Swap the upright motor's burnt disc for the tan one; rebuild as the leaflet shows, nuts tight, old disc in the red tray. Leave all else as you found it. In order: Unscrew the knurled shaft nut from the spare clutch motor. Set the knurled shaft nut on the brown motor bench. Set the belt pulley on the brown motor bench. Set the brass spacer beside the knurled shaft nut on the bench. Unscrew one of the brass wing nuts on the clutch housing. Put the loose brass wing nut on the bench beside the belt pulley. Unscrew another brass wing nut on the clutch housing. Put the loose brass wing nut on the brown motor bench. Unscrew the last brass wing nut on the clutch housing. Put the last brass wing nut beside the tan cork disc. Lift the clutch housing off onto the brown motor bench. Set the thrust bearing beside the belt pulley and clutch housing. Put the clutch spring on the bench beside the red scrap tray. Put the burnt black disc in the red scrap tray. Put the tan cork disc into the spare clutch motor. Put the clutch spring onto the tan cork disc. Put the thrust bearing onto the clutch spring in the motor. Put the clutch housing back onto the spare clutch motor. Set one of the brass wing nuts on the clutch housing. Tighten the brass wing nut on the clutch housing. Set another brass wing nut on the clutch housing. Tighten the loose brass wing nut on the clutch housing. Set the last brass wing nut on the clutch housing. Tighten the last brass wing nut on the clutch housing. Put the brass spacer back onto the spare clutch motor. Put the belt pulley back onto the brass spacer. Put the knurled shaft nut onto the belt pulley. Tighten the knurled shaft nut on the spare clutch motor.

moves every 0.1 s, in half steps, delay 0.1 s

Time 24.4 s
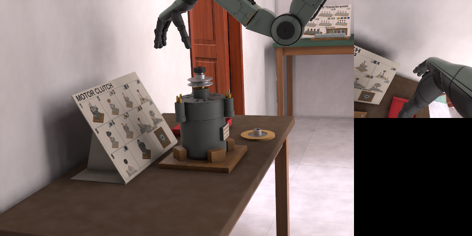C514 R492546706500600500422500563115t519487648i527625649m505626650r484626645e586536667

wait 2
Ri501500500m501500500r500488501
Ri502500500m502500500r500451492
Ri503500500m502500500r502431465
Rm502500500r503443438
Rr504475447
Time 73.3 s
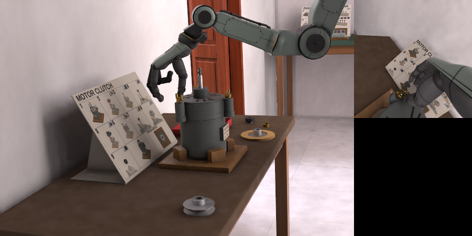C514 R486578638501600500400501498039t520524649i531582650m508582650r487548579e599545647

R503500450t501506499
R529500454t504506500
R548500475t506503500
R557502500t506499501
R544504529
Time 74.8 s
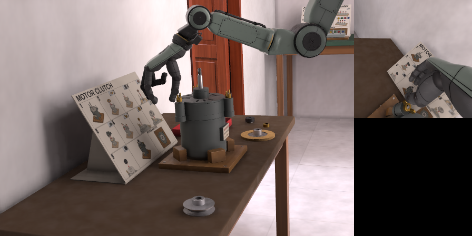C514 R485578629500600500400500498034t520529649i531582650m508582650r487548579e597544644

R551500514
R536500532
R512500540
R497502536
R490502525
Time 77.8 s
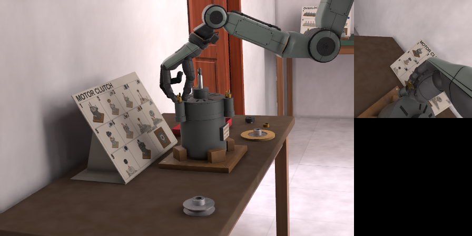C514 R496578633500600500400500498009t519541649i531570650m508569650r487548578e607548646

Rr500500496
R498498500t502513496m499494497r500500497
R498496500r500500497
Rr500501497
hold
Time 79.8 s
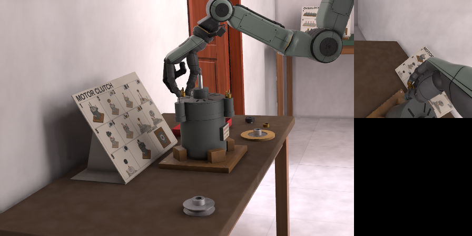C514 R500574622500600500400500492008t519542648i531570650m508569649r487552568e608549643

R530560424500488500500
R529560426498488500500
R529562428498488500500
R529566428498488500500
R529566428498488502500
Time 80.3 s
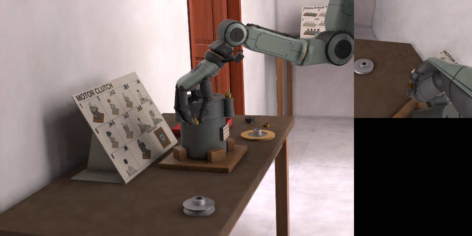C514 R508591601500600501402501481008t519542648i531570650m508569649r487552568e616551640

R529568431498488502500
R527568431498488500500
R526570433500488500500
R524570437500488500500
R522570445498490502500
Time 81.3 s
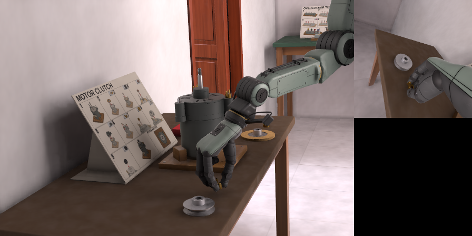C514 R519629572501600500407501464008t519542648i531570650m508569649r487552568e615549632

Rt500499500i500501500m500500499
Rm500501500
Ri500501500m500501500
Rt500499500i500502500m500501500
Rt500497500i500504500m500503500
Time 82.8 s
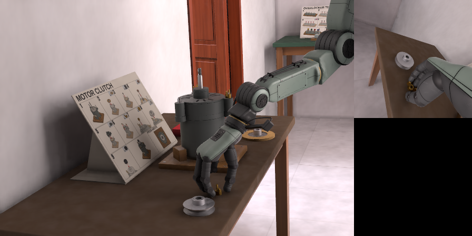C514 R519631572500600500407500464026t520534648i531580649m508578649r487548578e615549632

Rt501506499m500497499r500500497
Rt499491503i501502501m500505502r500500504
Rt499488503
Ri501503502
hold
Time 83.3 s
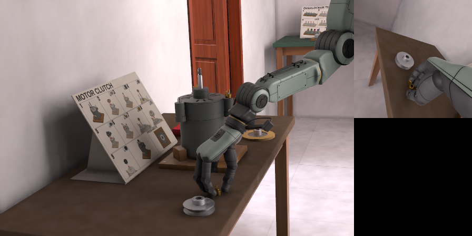C514 R519631572500600500407500464024t520536648i531578650m508578650r487548579e615549632

hold
R500482500t500500501
R500458502t500501500
R499430508500496502500i500500499
R503416521500494500500t500500499i500500499m500501500
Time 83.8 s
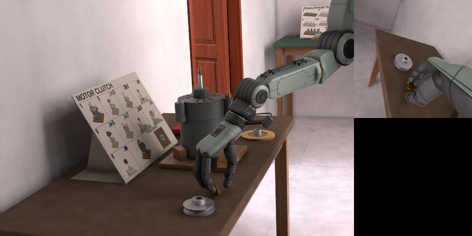C514 R519624572500600500407500464027t520533649i531579651m508579650r487548579e617550634

R505416545500488498500t500499500
R505420563500482500500t500498500i500502500m500502500
R503426571500480500500
R505428574500478498500i500502500
R505428576500478498500t500499500m500501500
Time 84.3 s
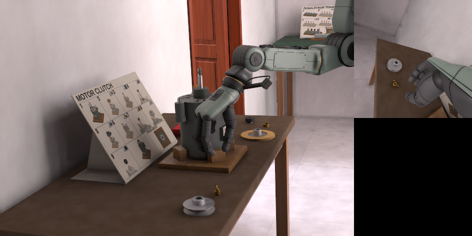C514 R520602587499600500413499451030t519531649i531581650m508581650r487548579e624552642

R504430578500478498500t500499500i500501500
R504432580502478498500
R504432581502478498500
R506434582500478498500
R506436584500478498500
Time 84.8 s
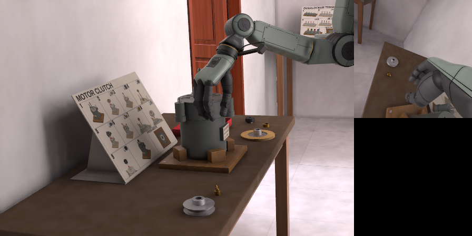C514 R522585607499600500424499435032t519531649i531582650m508582650r487548579e623553645

R506438584502478498500
R504440581502480498500
R503456573500482498500
R503478559500484498500
R502512539502490498500
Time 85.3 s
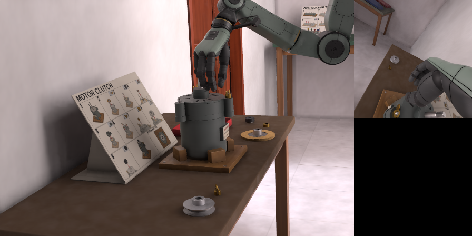C514 R524568630499600499439499420032t519531649i531582650m508582650r487548579e615551651

R501542520502496498500
R499548506
R500540502
R500522500
R500506500500500500500
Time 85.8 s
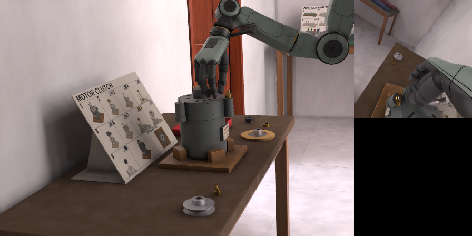C514 R524578634500600500442500419032t519531649i531582650m508582650r487548579e617551652

hold
hold
R505500491
R509500479
R516500476
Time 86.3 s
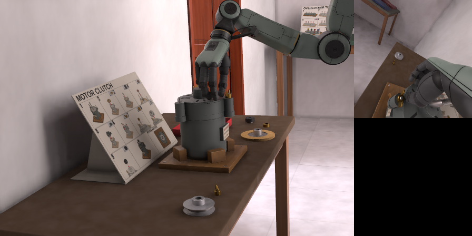C514 R525578632500600500442500418032t519531649i531582650m508582650r487548579e618551652

R521500479
R530500488
R539500498
R540502514t505499501
R533502533t506497501
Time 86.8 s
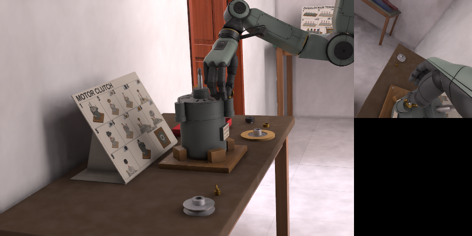C514 R533578630500600500442500418028t518535648i531582650m508582650r487548579e626553650

R511502548t504494501
R483502548t501494501
R459502530t499495501
R448502506t497496501
R455500479t495498500
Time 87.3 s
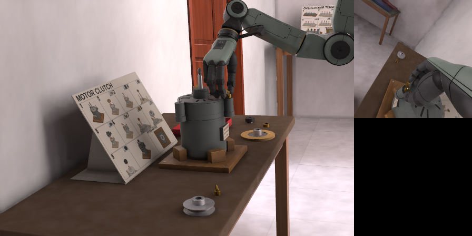C514 R529578639500600500442500419035t524528649i531582650m508582650r487548579e623552652

R470498457
R500498449t496504499
R525498453t498506499
R544500474t500507499
R555500498t504506499
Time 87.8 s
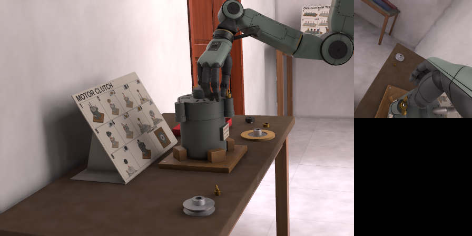C514 R529578628500600500442500418034t514529648i531582650m508582650r487548579e622552650

R547502525t506504500
R530502545t506499501
R502502553t504496501
R475502547t501495501
R454502523t499495501
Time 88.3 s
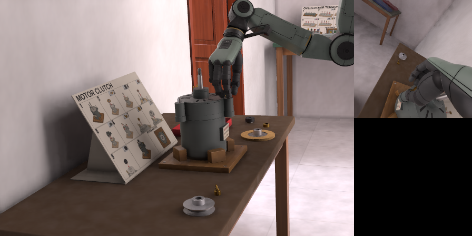C514 R533578638500600500442500418029t524534648i531582650m508582650r487548579e625553652

R446502498t497495501
R458500471t496498500
R479498454t496501499
R505498450t497504499
R531498458t499505499
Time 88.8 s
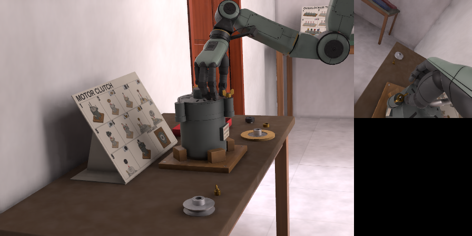C514 R524578632500600500442500418038t518525649i531582650m508582650r487548579e617551652

R547500481t501506499
R554502504t504505500
R544502531t505502501
R525502550t505498501
R494502552t503496501
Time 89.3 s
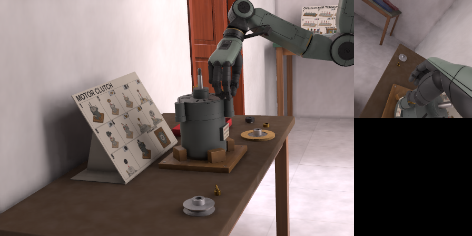C514 R535578632500600500442500418027t520536648i531582650m508582650r487548579e627553650

R467502542t500495501
R451502519t498495501
R447500492t496496500
R463500466t496498500
R485500449t496502499
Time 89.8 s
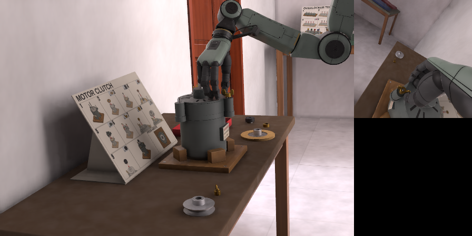C514 R525578636501600500442500418037t521526649i531582650m508582650r487548579e617551652

R514498449t497504499
R536498461t499505499
R550500487t502505499
R551500514t502503500
R535500538t502501500
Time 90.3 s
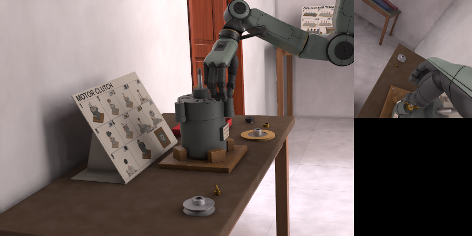C514 R532578628500600500442500418033t518530648i531582650m508582650r487548579e624553650

R513502550
R487502545
R473500530
R471500516
R477500505
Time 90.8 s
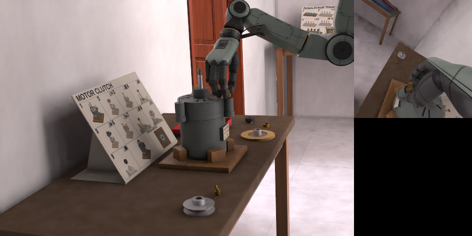C514 R532578639500600500442500418032t519531648i531582650m508582650r487548579e625553652

R486498500
hold
hold
hold
R508500503
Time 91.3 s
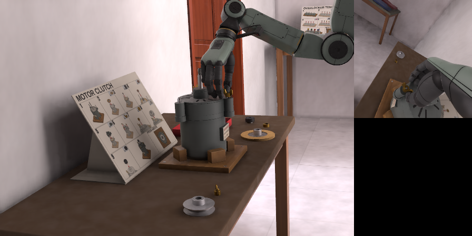C514 R529578639500600500442500418032t519531648i531582650m508582650r487548579e621552652

R518500505
R522500501
R521502497
hold
hold
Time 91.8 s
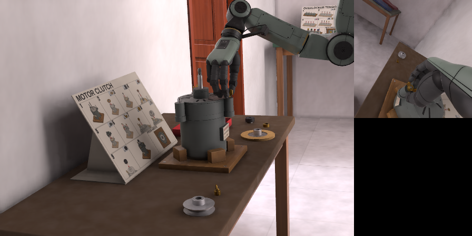C514 R534578639500600500442500418032t519531648i531582650m508582650r487548579e625553652

R500500500i500498500m500498500
Rt500504500i500495500m500495500
hold
Ri500495500m500495500
Rt500503500i500495500m500495500
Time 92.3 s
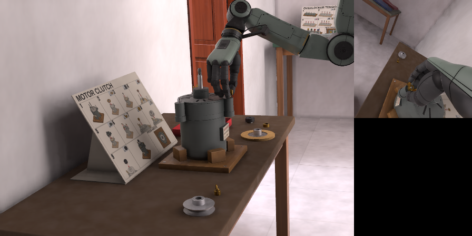C514 R534578639500600500442500418023t519534648i531577650m508576650r487548579e625553652

Rt500503500i500495500m500495500
Rt500503500i500495500m500495500
Rt500503500i500495500m500495500
Rt500504500i500495500m500495500
Rt500504500i500494500m500495500
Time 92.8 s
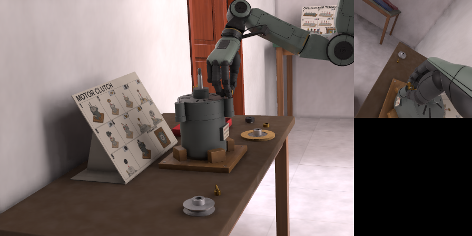C514 R534578639500600500442500418012t520538648i531569650m508569650r487548579e625553652

Rt500501500i500499500m500499500
Rt500505498i499497498m500498498r500500499
Rt501510497i498496498m500496497r500500496
Rt501513496i498494498m500494497
Ri499494498r500500496
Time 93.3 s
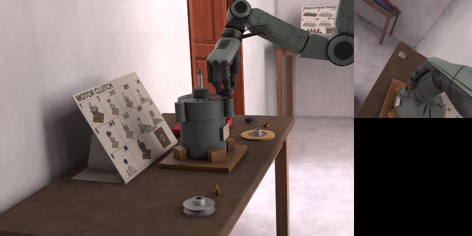C514 R534578639500600500442500418009t519540648i530568650m508567649r487548576e625553652

R500498500i499493498r500500497
R500496500r500500497
Rr500501497
hold
Rr500501497
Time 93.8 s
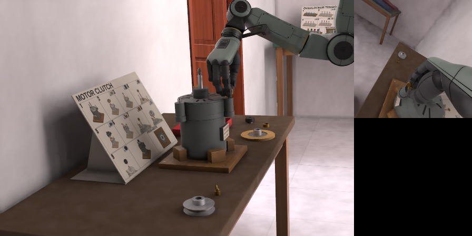C514 R534578639500600500442500418008t519540648i531568650m508567649r487549571e625553652

hold
Rr500501497
R500498500
R500496500
R500494500t502511497i499493497r500501499
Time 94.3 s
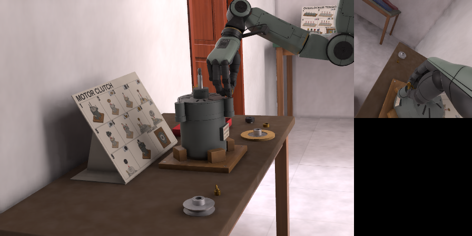C514 R534578639500600500442500418008t519540648i531568650m508567649r487551568e625553652

R500490500
R500476500
R500462498
R498460488
R496472473500502500500
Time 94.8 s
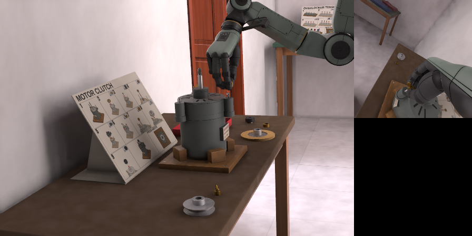C514 R534571638500600500442500418008t520540648i531567650m508567649r487551567e623553652

R495506455500504500500
R491538440500506500500
R492562434500506500500
R491576436500506500500
R493582438498508500500
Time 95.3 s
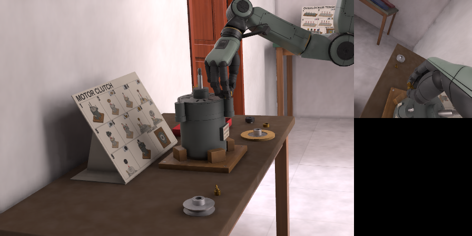C514 R531579624501600501439501421008t520540648i531567650m508567649r487551567e625553649

R493582438498508502500
R491582438500508502500
R491584438500508502500
R493584438497508504500
R493584438497508504500
